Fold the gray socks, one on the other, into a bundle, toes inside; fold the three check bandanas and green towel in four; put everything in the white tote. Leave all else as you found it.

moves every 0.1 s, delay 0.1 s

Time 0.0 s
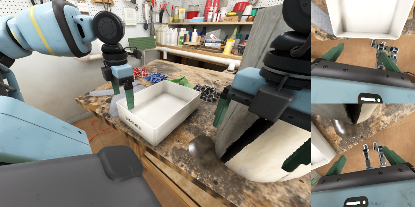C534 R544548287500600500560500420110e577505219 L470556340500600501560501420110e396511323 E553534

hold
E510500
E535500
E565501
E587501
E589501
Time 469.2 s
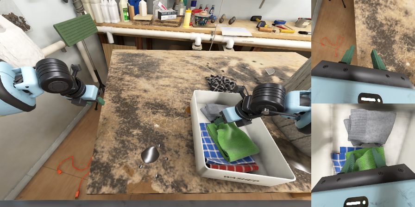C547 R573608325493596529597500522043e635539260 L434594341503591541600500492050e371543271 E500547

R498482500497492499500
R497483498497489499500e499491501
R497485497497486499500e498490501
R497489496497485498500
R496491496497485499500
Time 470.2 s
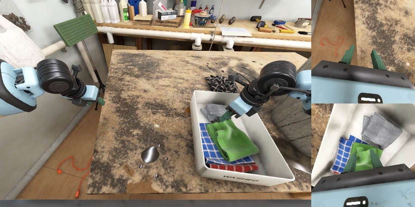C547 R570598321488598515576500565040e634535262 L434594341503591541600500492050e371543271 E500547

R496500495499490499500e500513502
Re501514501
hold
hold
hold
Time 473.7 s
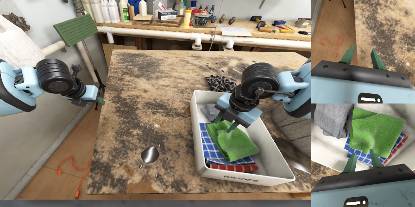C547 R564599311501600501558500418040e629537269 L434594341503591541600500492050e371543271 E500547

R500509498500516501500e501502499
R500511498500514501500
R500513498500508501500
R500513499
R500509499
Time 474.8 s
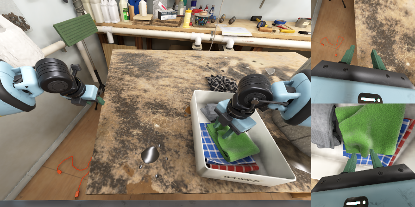C547 R564606309500600501538501407040e629540269 L434593341503591541600500492050e371543271 E500547

R499506501
R499507500499500500500
R499506501
R499505501
R499504500
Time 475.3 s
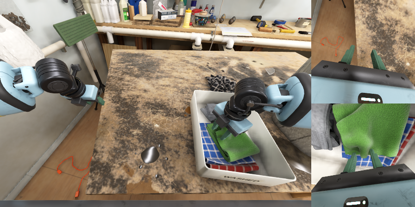C547 R564609310500600500538500407040e628541270 L434593341503591541600500492050e371543271 E500547

hold
R500501500
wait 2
R500501500500499500500
R500502500
hold
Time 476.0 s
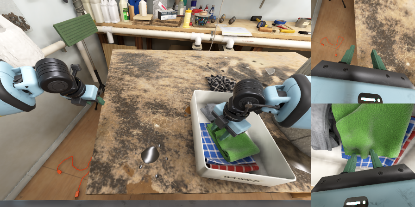C547 R563610310500600500538500408040e628541270 L434593341503591541600500492050e371543271 E500547

hold
hold
R500500500501500500492
hold
R500500500500500500492
R500500501500500500492
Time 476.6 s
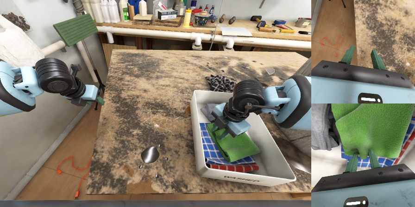C547 R563611310500600500538500408028e628541270 L434593341503591541600500492050e371543271 E500547

R500500501500500500492
R500501500500500500492
R500501500500500500492
R500500500500500500493
R500500500
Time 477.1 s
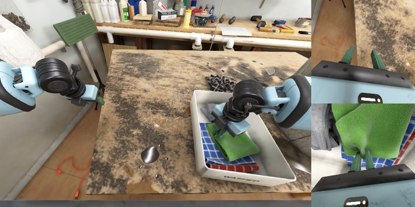C547 R563611310500600500538500408009e628541270 L434593341503591541600500492050e371543271 E500547

R500500500500500500497
hold
R500500500500500500497
hold
hold
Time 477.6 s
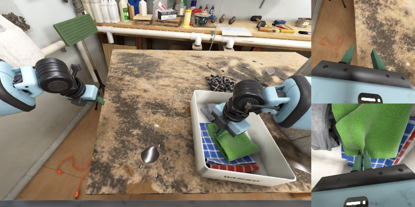C547 R563611310500600500538500408005e628541270 L434593341503591541600500492050e371543271 E500547

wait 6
R500498501
R500494501
R499491502
R499490502
R500489501
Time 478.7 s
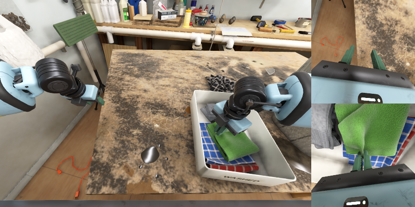C547 R563607311500600500538500408005e628540270 L434593341503591541600500492050e371543271 E500547

R500488500
R500488500
R501489499
R501491499
R500494499
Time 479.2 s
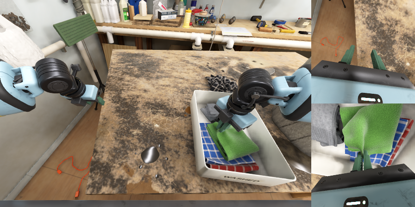C547 R563601310500600500538500408005e629538269 L434593341503591541600500492050e371543271 E500547

R500497500
hold
hold
hold
R496498499
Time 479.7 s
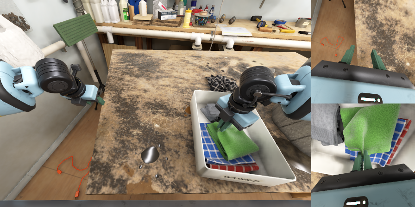C547 R563601310500600500538500408005e629538269 L434593341503591541600500492050e371543271 E500547

R492497499500501500500e497495504
hold
R498500500
hold
hold
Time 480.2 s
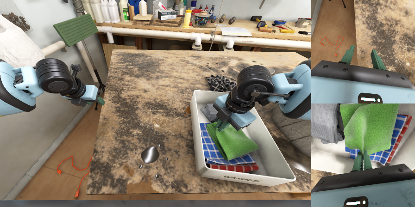C547 R561600310500600500537500407005e627537271 L434594341503591541600500492050e371543271 E500547

R500500500500500500540
R500499501500500500540
R499499501500499500540
R499499502500499500536
R499499502
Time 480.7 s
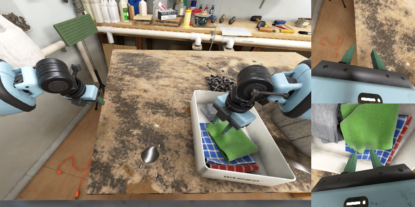C547 R561600311500600500538500408053e627537271 L434594341503591541600500492050e371543271 E500547

hold
hold
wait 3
R501488501501496500492
R501475503501492499500
R502467506501489498494
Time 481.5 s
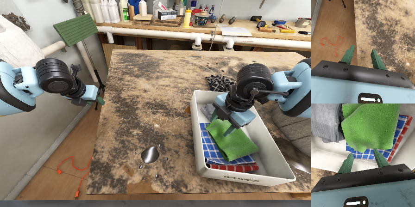C547 R561598311500600500540500408054e627536271 L434594341503591541600500492050e371543271 E500547

R503467510501487498500
R504470515502485497500
R506476518503485497500e494487504
R507480522504485497500
R509482527504485497500
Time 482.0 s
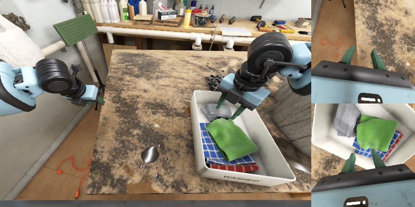C547 R564581319504600505564501423048e625528272 L434594341503591541600500492050e371543271 E500547

R511484531503485497500
R512487533503485497500
R512490533504484496500
R513493533504485496500
R515496534504485497500
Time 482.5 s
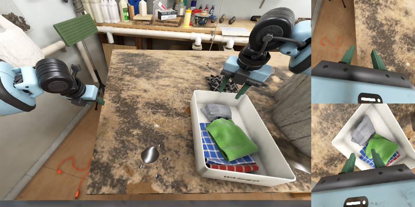C547 R570573335508599513583501444048e621527276 L434594341503591541600500492050e371543271 E500547

R517499535504485498500e496499505
R519500535503485499500
R521499536504485499500
R522500537504486499500
R523500537504486499500
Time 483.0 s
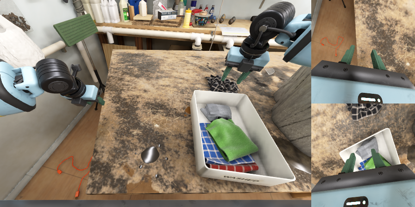C547 R578573353506598520594501467048e619528278 L434594341503591541600500492050e371543271 E500547

R523500537504486498500
R522501537504486499500
R520506536503488499500
R518511534503490499500
R514512528503492499500
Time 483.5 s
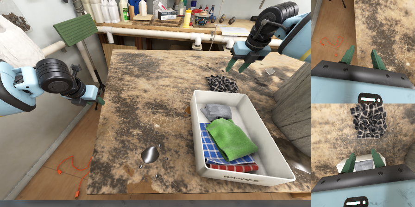C547 R591575374501596527600501493048e610532286 L434594341503591541600500492050e371543271 E500547

R510509520502494500500
R505505510
R501501504501499500500
hold
hold
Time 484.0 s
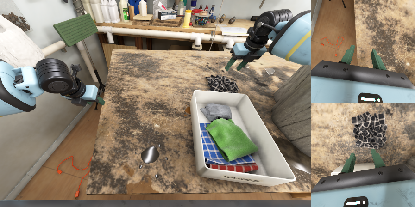C547 R595578381499596529600501501048e606533289 L434594341503591541600500492050e371543271 E500547

R500501500500505501500
R500501500500509502500
R499501501500513503500
R499501501500516504500
R499502501501517505500
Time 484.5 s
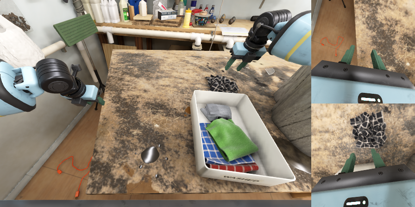C547 R595578382500596530599504486048e606533289 L434594341503591541600500492050e371543271 E500547

R499502501501517505500
R500502501500518505500
R499502502500518505500
R499503502501517504500
R499503501501517504500
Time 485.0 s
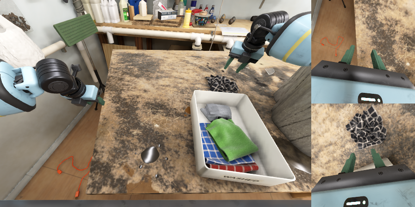C547 R594579383502595530588513454048e605534290 L434594341503591541600500492050e371543271 E500547

R499503501500517505500
R499502501500517505500
R499502501501517505500e499497502
R500503501501517504500
R500503501501517504500
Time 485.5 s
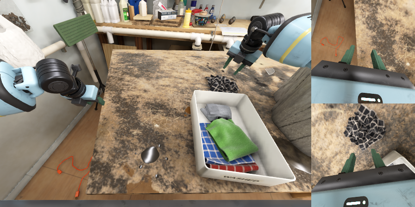C547 R594581383503595531568520429048e605534290 L434594341503591541600500492050e371543271 E500547

R499504501501517505500
R499504501501517505500
R499504501501517505500
R499504501501517505500
R499505501501517505500
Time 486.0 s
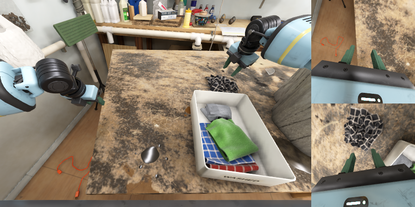C547 R593583384505595531539527412048e604535291 L434594341503591541600500492050e371543271 E500547

R499505501501517504500
R499505501501517504500
R499505502501517505500
R500505501501518505500
R500505501501518504500
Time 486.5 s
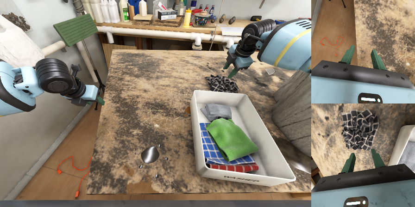C547 R593585384506595531507530405048e603536291 L434594341503591541600500492050e371543271 E500547

R499506501501517504500
R499506501501517505500
R499505501502517505500
R499505501502517505500
R500505501502517504500
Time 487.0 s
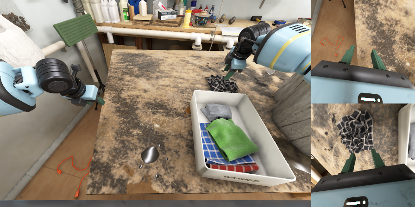C547 R592588385508595531473532409048e602537292 L434594341503591541600500492050e371543271 E500547

R499505502502517504500
R499505502502517505500
R500506501502517505500
R500506501502517505500
R499506501501517505500
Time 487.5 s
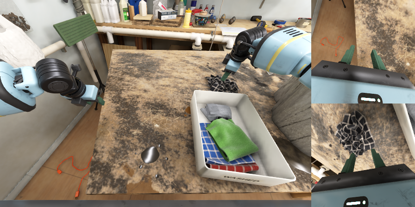C547 R592591385510594531443531424048e602539292 L434594341503591541600500492050e371543271 E500547

R499505501501517504500
R499505501502517504500
R499505501502517505500
R499506501502517505500
R499506501502517504500
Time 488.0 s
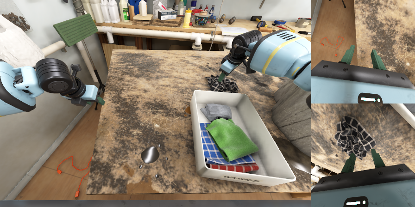C547 R592594386512595530420527447048e600540293 L434594341503591541600500492050e371543271 E500547

R499506501502517504500
R499506501502517505500
R499507501502517505500
R499507502503517505500
R499506502503517504500
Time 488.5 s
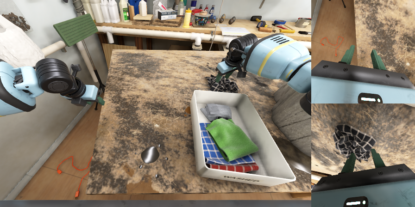C547 R591598387514594530405521477048e598542294 L434594341503591541600500492050e371543271 E500547

R499506501503517504500
R499507501502517504500
R500508501502517505500
R500507501503517505500
R500507501503517504500
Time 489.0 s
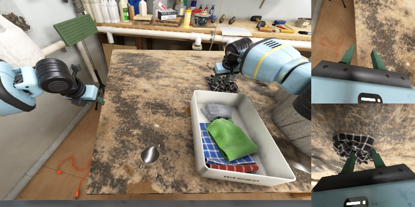C547 R591601387515594530401513509048e597545295 L434594341503591541600500492050e371543271 E500547

R499507501503517504500
R498508501502517505500
R499508501502517505500
R500507501503516504500
R500505501503513503500
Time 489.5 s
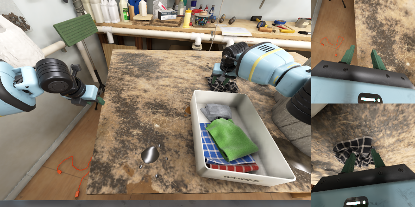C547 R591605388517594529409504541048e594547296 L434594341503591541600500492050e371543271 E500547

R500504501501510503500e495499501
R499503501
hold
hold
hold
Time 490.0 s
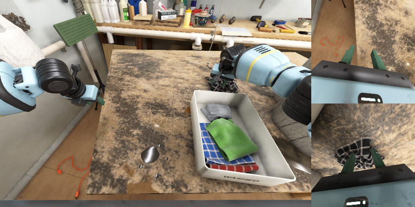C547 R590607388517594529414500551048e593547296 L434594341503591541600500492050e371543271 E500547

R503500497500497500500
R505500495499494500500
R506501494498492501500
R505503494497490502500
R504505496498490501500
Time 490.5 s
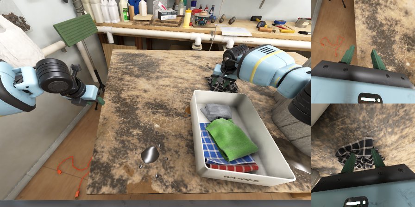C547 R592607386514595528410500543048e597547295 L434594341503591541600500492050e371543271 E500547

R503506498498492501500
R501509499498494501500
R500511500499495500500
R500511501500496500500
R501508501500497500500
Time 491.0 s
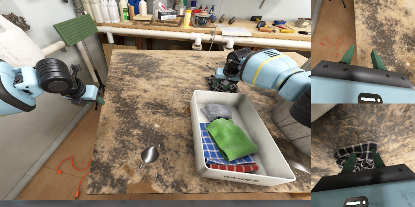C547 R593612385509596527405500531048e597550294 L434594341503591541600500492050e371543271 E500547

R500505500
hold
hold
hold
R501504501
R501508502499500500500
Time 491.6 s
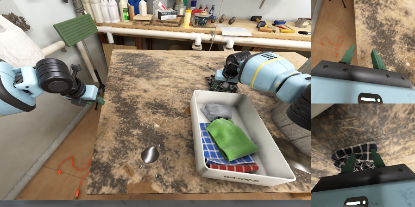C547 R593614386508596527404500529048e597551295 L434594341503591541600500492050e371543271 E500547

R500509503
R499508503
R500505501500500501497
R500502500500500501496
R501500500500500500508
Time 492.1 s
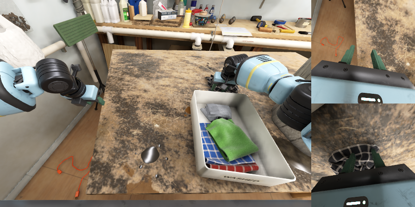C547 R593617387508596526404500529044e593553296 L434594341503591541600500492050e371543271 E500547

hold
hold
hold
hold
hold
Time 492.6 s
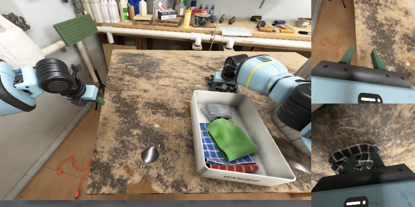C547 R594617387508596526404500529046e593553296 L434594341503591541600500492050e371543271 E500547

hold
R500501500
R500504501
R500506501
R500506501
R500500500
hold
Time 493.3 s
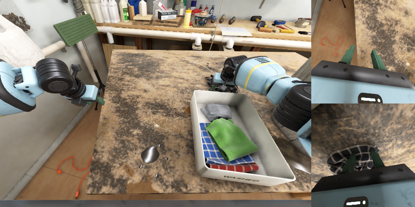C547 R593619387508596526404500529046e592554296 L434594341503591541600500492050e371543271 E500547

hold
hold
hold
hold
R500500500500500500492
R500501500
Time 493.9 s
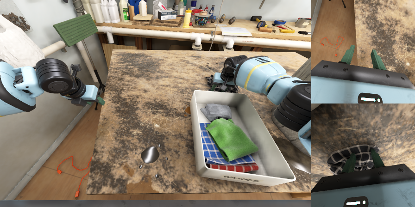C547 R593619387508596526404500529038e592553296 L434594341503591541600500492050e371543271 E500547

R501502500500500500492
R500503500
R501504500500500500492
R501504500
R501504500499500499492
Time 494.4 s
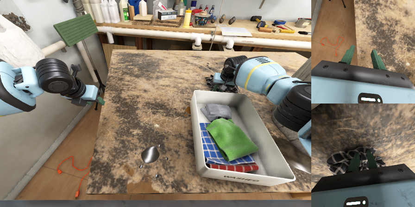C547 R593619387507596527404499529022e592554296 L434594341503591541600500492050e371543271 E500547

hold
R501504499500500499494
hold
R501504500500500500497
R501504500499500500500
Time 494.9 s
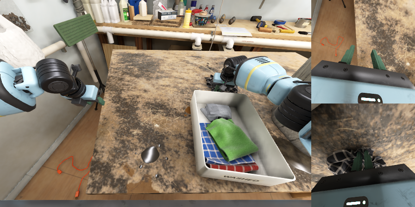C547 R593619387508596527404499529004e592554296 L434594341503591541600500492050e371543271 E500547

R501504500499500500497
hold
hold
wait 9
R499493499500500499500
R497484498
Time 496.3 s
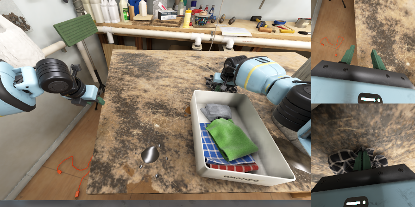C547 R593619387507596527404499529002e592554296 L434594341503591541600500492050e371543271 E500547

R494474498
R490468498501500499500
R489463499502499499500
R488463499503498499500
R486462500503498500500
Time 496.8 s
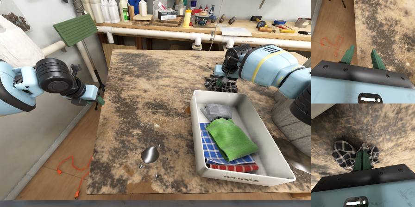C547 R589603386509595529404501528002e599544294 L434594341503591541600500492050e371543271 E500547

R484461500503498500500
R482461501503498499500
R481463501503497499500
R480466501503497499500
R479469500503497499500
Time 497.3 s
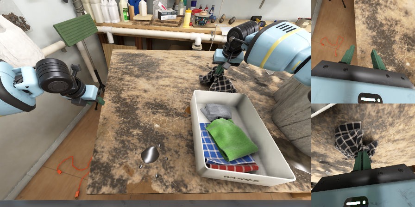C547 R580582386509593535403501524002e599534294 L434594341503591541600500492050e371543271 E500547

R476475500503497499500
R475481500503497500500
R472486500502496500500
R470489500502495500500
R465491500501495500500
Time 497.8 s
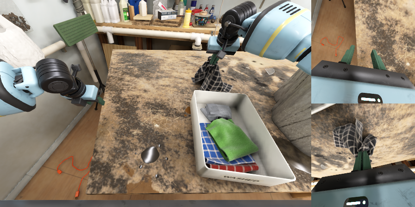C547 R566571386507591540402500517002e594530295 L434594341503591541600500492050e371543271 E500547

R462492499501495500500
R460493498501495500500
R459494498501494500500
R460495498501494500500
R461497498501495500500
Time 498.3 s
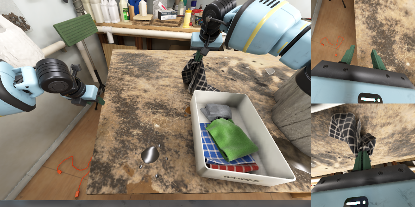C547 R545567386503591542400500507002e584528298 L434594341503591541600500492050e371543271 E500547

R462500498501495500500
R464503497500495500500
R465508495499495500500
R465512494499495500500e480500503
R466516494499495500500e481504503
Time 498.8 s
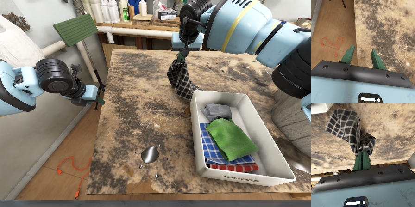C547 R525569384500591542400500498002e572528300 L434594341503591541600500492050e371543271 E500547

R466517493500496500500
R466521492499496500500
R467521492499495500500
R468523492499495500500
R469522492499496500500
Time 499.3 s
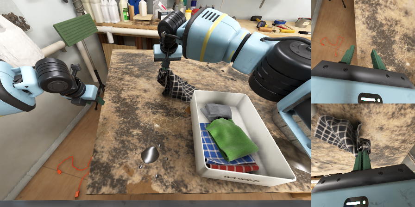C547 R507579379496591541401501490002e562533302 L434593341503591541600500492050e371543271 E500547

R469522492499496500500
R469521491499496500500
R471522491499497500500
R471522491499498500500
R472523491499498500500
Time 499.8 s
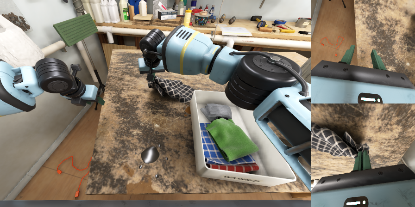C547 R491591375494592538401500484002e550540301 L434593341503591541600500492050e371543271 E500547

R472523490500498500500
R473525489499498500500
R475524490499498500500
R480521491499498500500
R485515494500498500500
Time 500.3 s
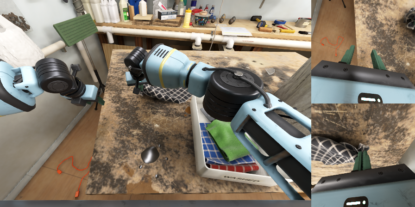C547 R477603370493593537402500480002e538547299 L434593341503591541600500492050e371543271 E500547

R492508497
hold
hold
hold
hold
hold
